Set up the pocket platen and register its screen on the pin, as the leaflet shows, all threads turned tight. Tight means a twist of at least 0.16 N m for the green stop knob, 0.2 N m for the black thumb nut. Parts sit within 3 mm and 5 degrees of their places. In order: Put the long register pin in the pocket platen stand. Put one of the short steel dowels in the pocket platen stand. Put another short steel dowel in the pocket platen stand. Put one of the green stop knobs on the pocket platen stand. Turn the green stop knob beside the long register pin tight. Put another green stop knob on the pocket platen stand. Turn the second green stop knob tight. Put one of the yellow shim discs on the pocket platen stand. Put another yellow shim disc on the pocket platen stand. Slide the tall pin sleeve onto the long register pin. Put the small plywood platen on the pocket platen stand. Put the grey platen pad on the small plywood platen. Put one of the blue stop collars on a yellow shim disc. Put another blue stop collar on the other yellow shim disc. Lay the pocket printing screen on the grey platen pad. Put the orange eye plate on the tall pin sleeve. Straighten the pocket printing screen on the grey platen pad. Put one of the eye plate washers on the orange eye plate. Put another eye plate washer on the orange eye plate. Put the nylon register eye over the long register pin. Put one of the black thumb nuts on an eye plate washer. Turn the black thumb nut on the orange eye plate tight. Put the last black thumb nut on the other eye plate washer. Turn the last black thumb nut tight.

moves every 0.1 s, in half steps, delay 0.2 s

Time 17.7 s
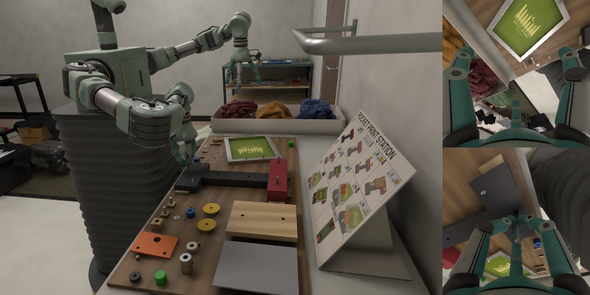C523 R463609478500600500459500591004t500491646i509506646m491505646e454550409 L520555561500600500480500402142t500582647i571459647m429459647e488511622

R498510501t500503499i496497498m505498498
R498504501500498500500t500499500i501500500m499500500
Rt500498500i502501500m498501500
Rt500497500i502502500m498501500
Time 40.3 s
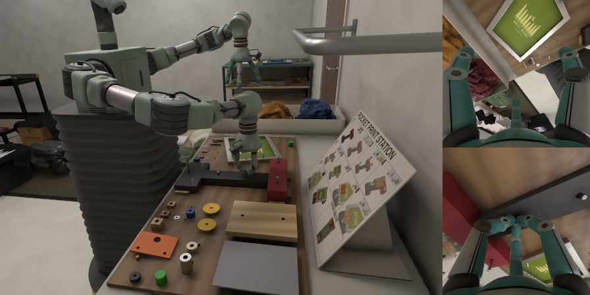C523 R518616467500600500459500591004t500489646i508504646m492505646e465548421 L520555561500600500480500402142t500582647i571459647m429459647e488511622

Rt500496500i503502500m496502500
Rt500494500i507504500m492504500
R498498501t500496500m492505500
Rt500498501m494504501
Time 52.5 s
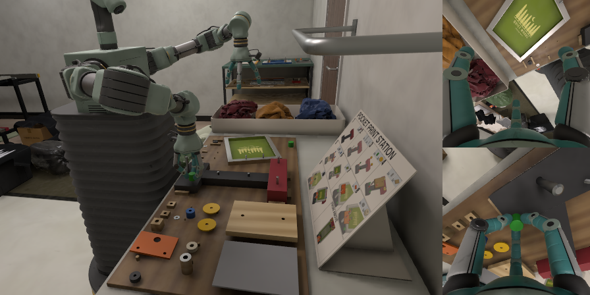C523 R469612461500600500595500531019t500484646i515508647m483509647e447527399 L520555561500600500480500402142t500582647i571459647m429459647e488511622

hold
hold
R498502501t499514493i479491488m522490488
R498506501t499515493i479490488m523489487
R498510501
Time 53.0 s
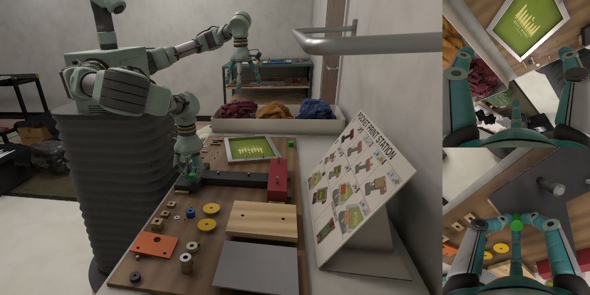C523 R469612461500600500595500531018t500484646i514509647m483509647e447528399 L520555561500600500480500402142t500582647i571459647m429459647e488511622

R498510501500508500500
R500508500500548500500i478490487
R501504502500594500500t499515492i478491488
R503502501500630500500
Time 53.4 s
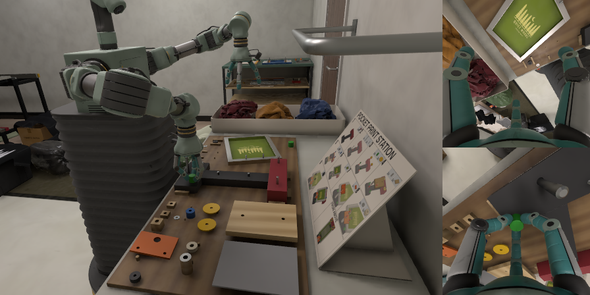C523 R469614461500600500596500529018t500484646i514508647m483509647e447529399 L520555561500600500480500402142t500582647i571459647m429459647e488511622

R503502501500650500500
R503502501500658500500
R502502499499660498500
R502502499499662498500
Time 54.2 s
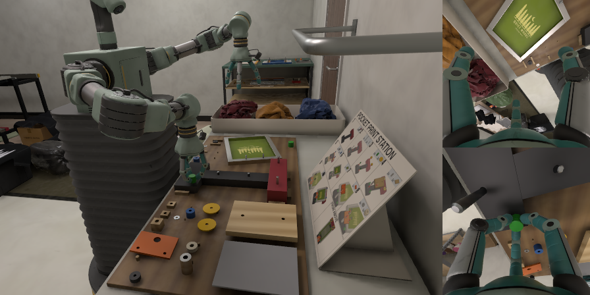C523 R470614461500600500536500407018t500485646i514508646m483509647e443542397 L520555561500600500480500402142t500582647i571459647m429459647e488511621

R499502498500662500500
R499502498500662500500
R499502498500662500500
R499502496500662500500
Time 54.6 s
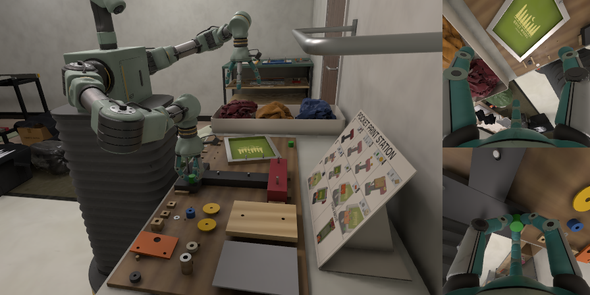C523 R470614461500600500453500412018t500485646i514509646m483510647e441550397 L520555561500600500480500402142t500582647i571459647m429459647e488511621

R497502497500662500500
R497502499500662500500
R497502499500662500500
R496502499500662500500
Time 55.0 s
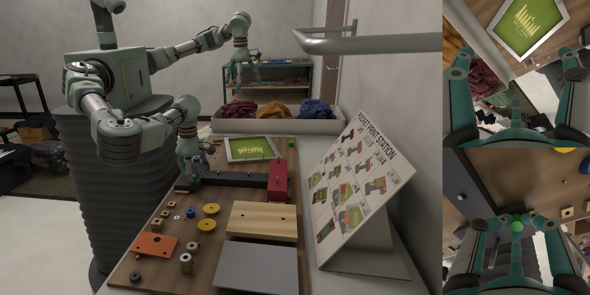C523 R470614460500600500403500477018t500485646i514509647m483510647e438557397 L520555561500600500480500402142t500582647i571459647m429459647e488511621

R496502499500662500500
R496502501499662498500
R496502501499660498500
R496502501499658498500e489544517
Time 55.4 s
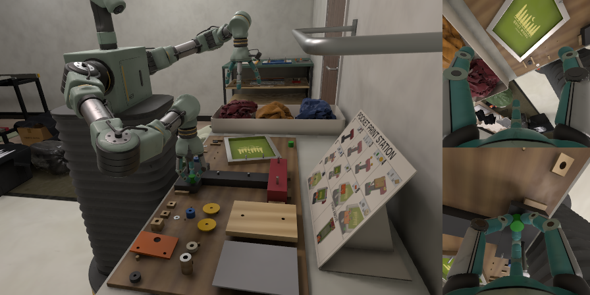C523 R470614460500600500419500558018t500485646i515509647m484510647e436564399 L520555560500600500480500402142t500582647i571459647m429459647e488511621

R497502503500656500500e493530511
R497502503500656500500e498516507
R499502503500652500500e501508504
R499502503500618500500
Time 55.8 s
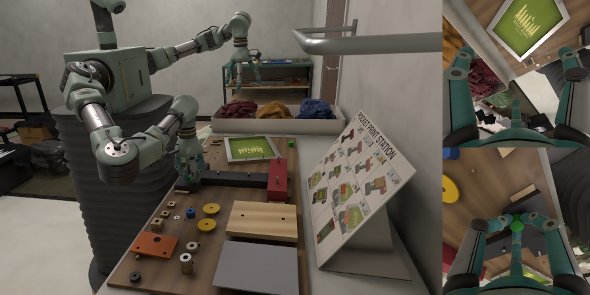C523 R469614460500600500488500599018t500485646i515508647m484510646e435569401 L520555560500600500480500402142t500582647i571459647m429459647e488511621

R499502503500574500500e501502502
Rt499514493i477492488m522487487
hold
hold
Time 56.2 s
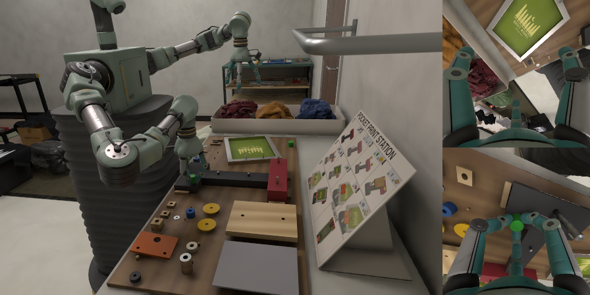C523 R469614460500600500546500589018t500484646i515508647m484510646e435570401 L520555561500600500480500402142t500582647i571459647m429459647e488511621

hold
Rt499512494i481493490m519490489
R500502500500490500500t500505498i492497497m508496497e505488496
R500502500499452498500t500499500i501500500m500501500e512458487
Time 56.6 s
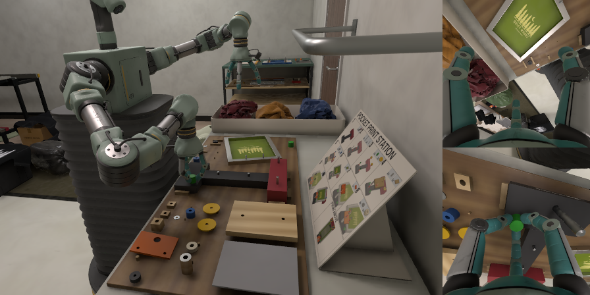C523 R469614460500600500549500587018t500484646i514508647m483509646e435570401 L520555560500600500480500402142t500582647i571459647m429459647e488511621

R500502500500408500500t500499500i502501500m499501500
R500502500500374500500t500498500i502502500m498502500
R500500500500356500500t500497500i503502500m497502500
R498498501500348500500t500492500i508505500m493504500
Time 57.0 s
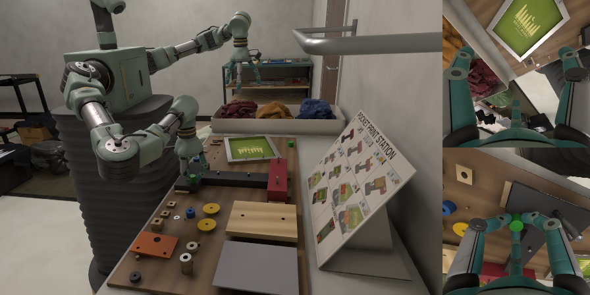C523 R469614460500600500523500597023t500481647i517509647m482510647e437563399 L520555561500600500480500402142t500582647i571459647m429459647e488511621

R496496499500344500500m496503500
R497496499500344500500i504502500
R498496501500344500500
R498498501500344500500
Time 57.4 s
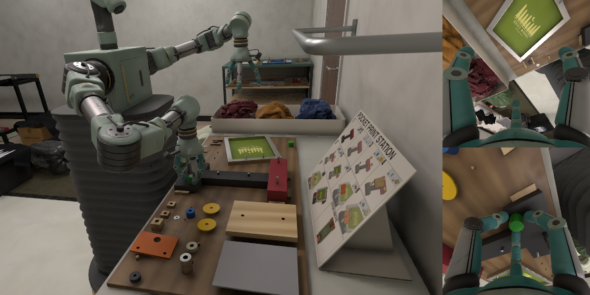C523 R469615460500600500446500584037t500474647i523514647m477513647e439555397 L520555561500600500480500402142t500582647i571459647m429459647e488511622

R498498501500344500500
R498498501500344500500e516446498
R498496501500344500500
R498496501500344500500
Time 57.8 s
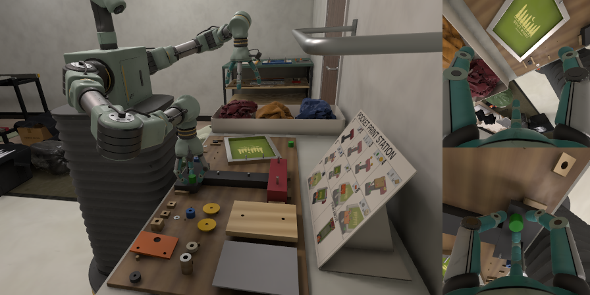C523 R469615460500600500401500517038t500473647i524514647m477513647e441548397 L520555561500600500480500402142t500582647i571459647m429459647e488511622

R498498501500344500500
R497498499500344500500
R499498498500344500500
R499498498500344500500
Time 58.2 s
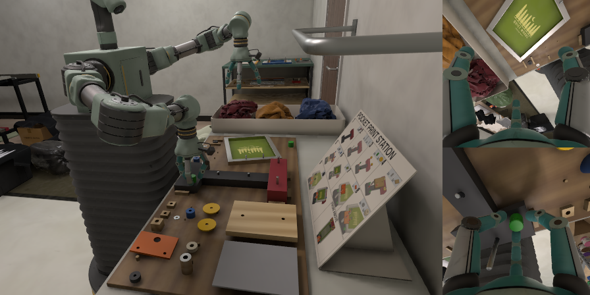C523 R469615460500600500421500438038t500473647i524513647m477513647e444540397 L520555561500600500480500402142t500582647i571459647m429459647e488511622

R498498501500344500500
R498498501500342500500
R498496501500342500500
R498496501500344500500
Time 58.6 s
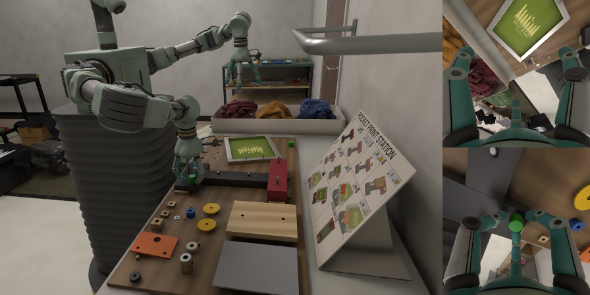C523 R469615460500600500492500400038t500473647i524513647m477513647e446533398 L520555561500600500480500402142t500582647i571459647m429459647e488511622

R497496499500344500500
R498498501500344500500
R498498501500344500500
R500498500500344500500
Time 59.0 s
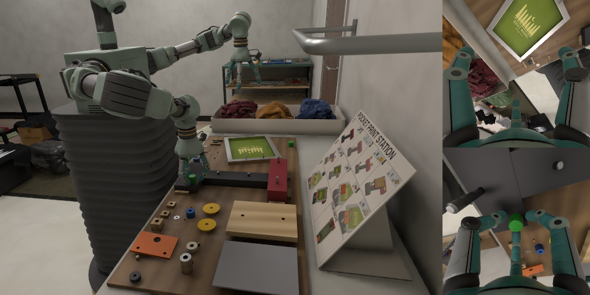C523 R469614460500600500569500428038t500473647i524513647m477513647e448526400 L520555561500600500480500402142t500582647i571459647m429459647e488511622

R500498500500352500500t500505500i496498500m504498500
R499498498500390500500i495497500m505497500
R497498499t500505500i495497500
R497496499500474500500t500505500i495497500m505497500
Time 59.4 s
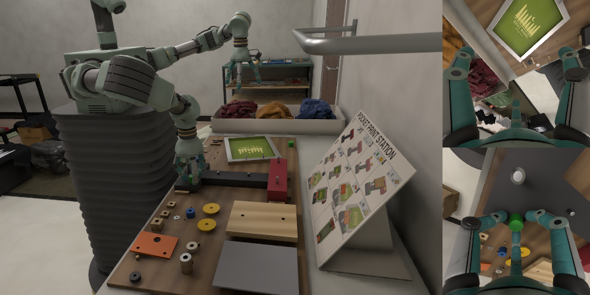C523 R470615460500600500600500500034t500475647i522513647m479512647e450520403 L520555561500600500480500402142t500582647i571459647m429459647e488511622

R496498501500502500500t500505500i495497500m505497500
R498498501500548500500t500505500i495497500m505497500
R498498501500594500500t500500499i499499499m505497499
R498498501500630500500t500506497i491495496m508495496
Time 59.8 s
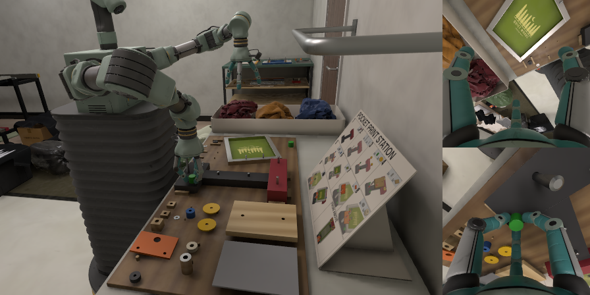C523 R469614460500600500599500516022t500481647i517510648m484509647e450520403 L520555561500600500480500402142t500582647i571459647m429459647e488511622

R498498501500646500500t500512494i485492491m514491491
R496498501500652500500t500515493i483491490m516489489
R496498501500656500500t500516493i482490490m517488489
R498496501500656500500t500517492i481489489m519487488
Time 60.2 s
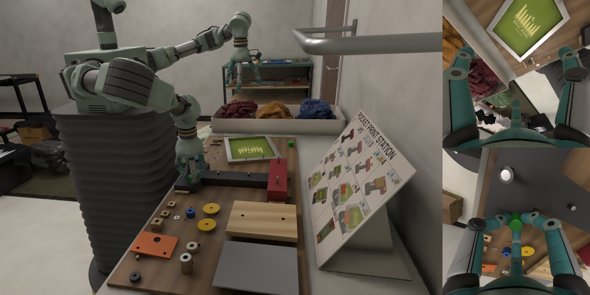C523 R470615460500600500588500453019t500481646i515508646m486509647e448526400 L520555560500600500480500402142t500582647i571459647m429459647e488511622

R498496501500658500500
R498496501500656500500m518486487
R498496501499658498500
R498496501499656498500
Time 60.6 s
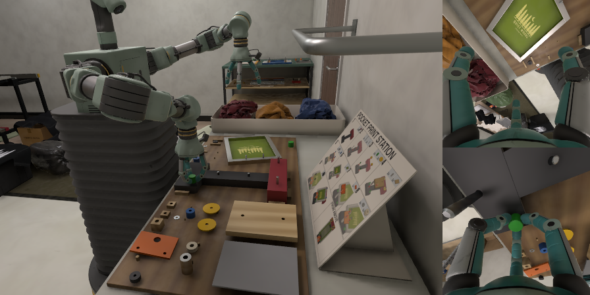C523 R469615460500600500525500403018t500482646i514509646m486510646e445534398 L520555560500600500480500402142t500582647i571459647m429459647e488511622

R499496503499656498500
R501496502500656500500
R500496500500658500500
R500496500500658500500
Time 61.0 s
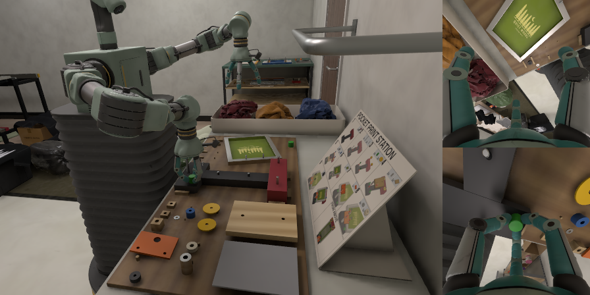C523 R469615460500600500446500416018t500482646i514509646m486509646e443541397 L520555560500600500480500402142t500582647i571459647m429459647e488511622

R500496500500658500500
R500496500500656500500i482487489m519485487
R500496500500656500500e491540503
R500496500500656500500
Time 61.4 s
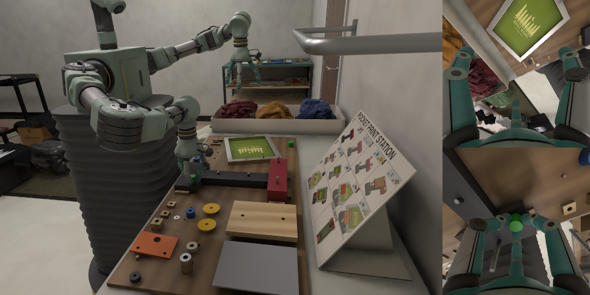C523 R469615460500600500401500484018t500482646i514509646m485509646e441549397 L520555561500600500480500402142t500582647i571459647m429459647e488511622

R500496500500658500500
R500496500499658498500
R500496500500658500500m518484487
R500496500500656500500
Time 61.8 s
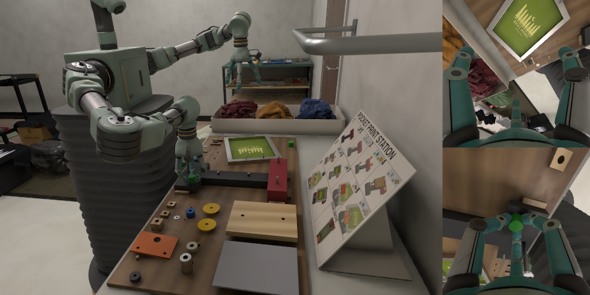C523 R469615460500600500422500563018t500482646i514509646m486509646e439555397 L520555561500600500480500402142t500582647i571459647m429459647e488511622

R499496498500656500500
R499496498500656500500
R499496498500650500500
R499496498500612500500
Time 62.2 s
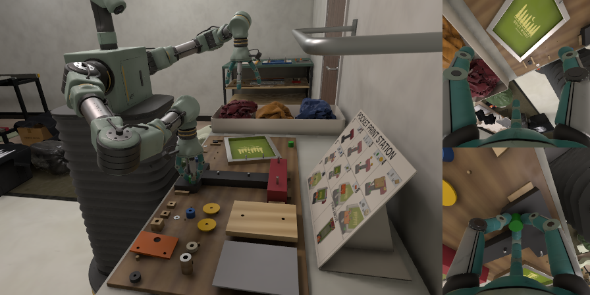C523 R469615461500600500494500600018t500482646i514509647m485509646e437563399 L520555561500600500480500402142t500582647i571459647m429459647e488511622

hold
hold
hold
hold
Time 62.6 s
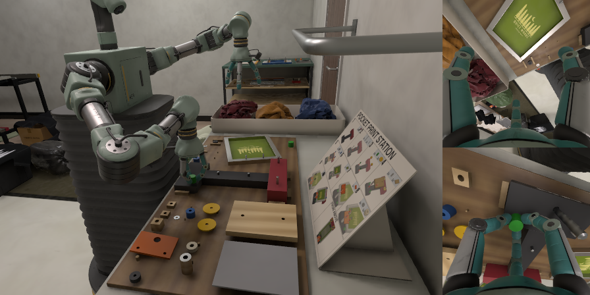C523 R469615461500600501549500587018t500482646i514509647m486509646e435567400 L520555561500600500480500402142t500582647i571459647m429459647e488511622

hold
Rt500512494i487490492m514488491
R497496499497490499500t500504499i495496498m505495498
R497496499499452498500t500499500i501500500m499500500
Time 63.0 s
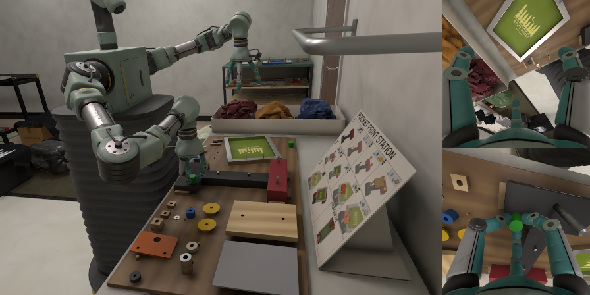C523 R469615461500600501551500586019t500482646i514509647m485509646e435568400 L520555561500600500480500402142t500582647i571459647m429459647e488511622

R497496499500408500500t500498500i502501500m498501500
R499496498500372500500t500497499i503501499m498502499
R497498499498354501500t500496499i503501499m497502499
R498498501500346500500t500493500i507503499m493504500
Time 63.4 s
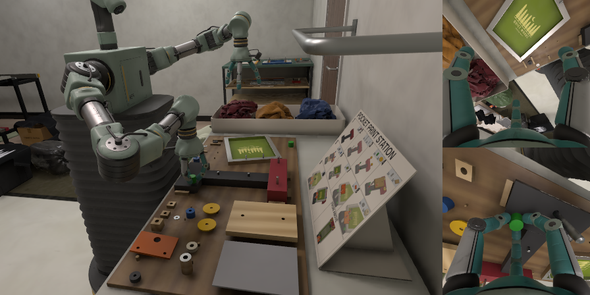C523 R469615460500600500517500598024t500479646i517511647m483510646e436564399 L520555561500600500480500402142t500582647i571459647m429459647e488511622

R498498501500344500500t500495500i506503500
R498498501500344500500i504502500
R497498499500344500500t500499500m498500500
R498496501500344500500
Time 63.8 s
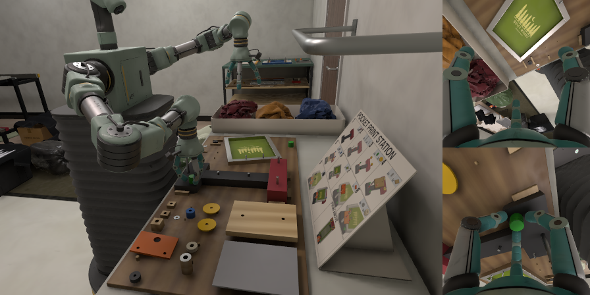C523 R470615460500600500440500580037t500473646i523514646m477514646e439556397 L520555561500600500480500402142t500582647i571459647m429459647e488511621

R498496501500344500500
R498496501500344500500
R498498501500344500500
R497498499500344500500
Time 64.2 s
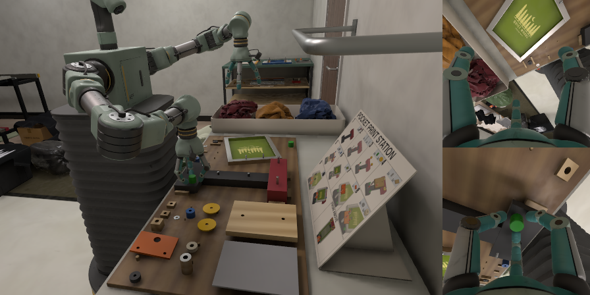C523 R470615460500600500400500509038t500473646i523514646m476513646e441549397 L520555560500600500480500402142t500582647i571459647m429459647e488511622

R497498499500344500500
R497496499500342500500
R498496501500342500500
R498498501500344500500
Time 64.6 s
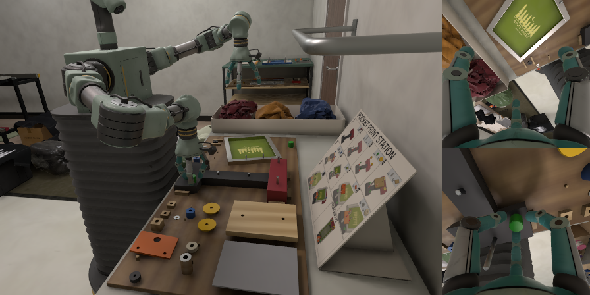C523 R470615460500600500426500432038t500473646i523514646m476513646e443542397 L520555561500600500480500402142t500582647i571459647m429459647e488511622

R498498501500344500500
R498498501500344500500e516450509 Le503504497
R498496501500344500500
R497496499500344500500
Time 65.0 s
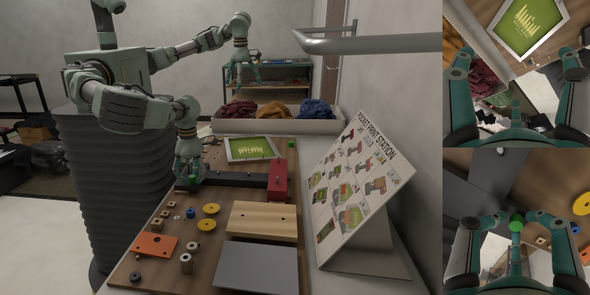C523 R470615460500600500501500400038t500473646i523514646m476513646e445535398 L520555561500600500480500402142t500582647i571459647m429459647e488511622

R497498499500344500500
R497498499500344500500
R498498501500344500500
R498498501500344500500
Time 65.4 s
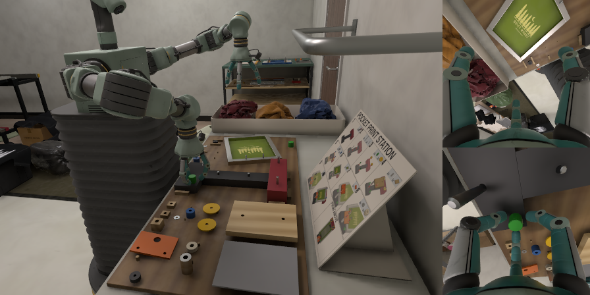C523 R469615460500600500574500433038t500473646i523514646m476513646e447527400 L520555561500600500480500402142t500582647i571459647m429459647e488511622

R498498501500350500500t500503500i497498500m503498500
R498498501500390500500t500504500i497497500m504498500
Ri497497500m504498500
R497498499500476500500t500504500i496498500m504498500
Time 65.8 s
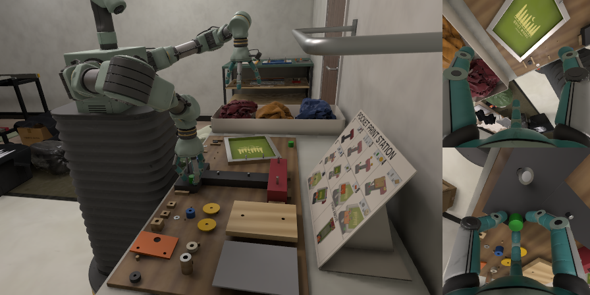C523 R470615460500600500600500505033t500475646i521513646m478512646e450521402 L520555561500600500480500402142t500582647i571459647m429459647e488511622

R497496499500502500500t500504500i496498500m504498500
R497498499500546500500i496498500m504498500
R498498501500592500500t500504500i496498500m504498500
R498498501500630500500t500504500i496498500m504498500
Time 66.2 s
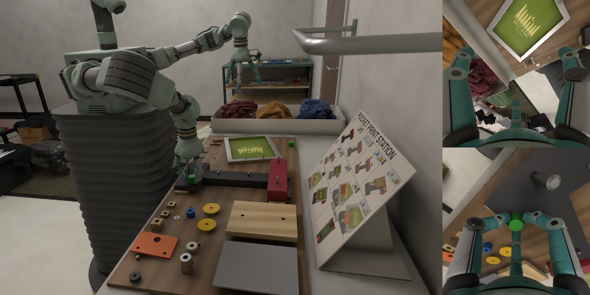C523 R469614460500600500599500510024t500480646i517510646m483510647e450520402 L520555561500600500480500402142t500582647i571459647m429459647e488511622

R498498501500648500500t500502500i497498499m503498499e488540485
R497498499500654500500t500508496i489495494m510493494
R497498499500656500500t500513493i482491489m517488489
R497498499500656500500t500515492i480491488m519487487
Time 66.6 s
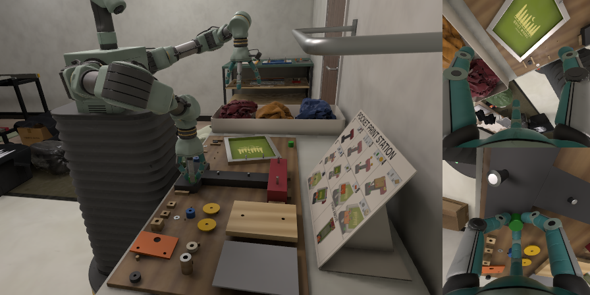C523 R469615460500600500582500443021t500481647i516508646m485510647e448526400 L520555561500600500480500402142t500582647i571459647m429459647e488511622

R497496499500656500500
R498496501500656500500m518488488
R498496501500658500500
R498496501500658500500i481493489m518487488
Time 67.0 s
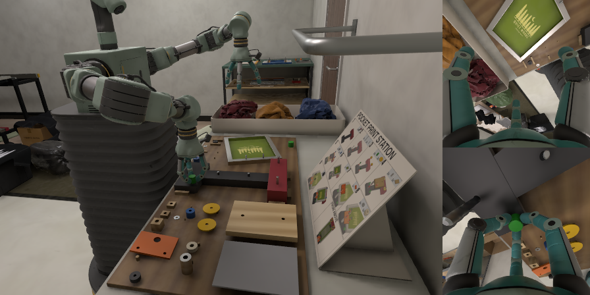C523 R469615460500600500513500401019t500482646i515507646m485509646e445534398 L520555561500600500480500402142t500582647i571459647m429459647e488511622

R498496501500658500500
R498496501500656500500
R498496501499656498500
R498496501499656498500
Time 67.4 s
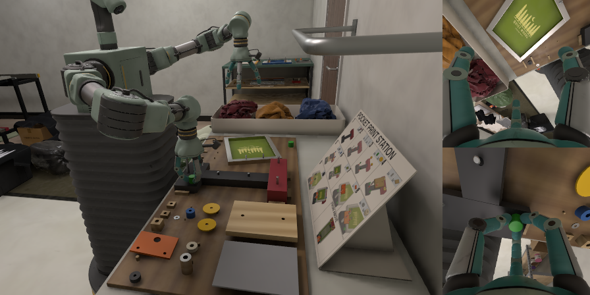C523 R469615460500600500435500424019t500482646i515508645m485509646e443541397 L520555560500600500480500402142t500582647i571459647m429459647e488511622

R498496501500656500500
R498496501500658500500
R500496500500658500500
R500496500500658500500i481493490m518486488e491540505
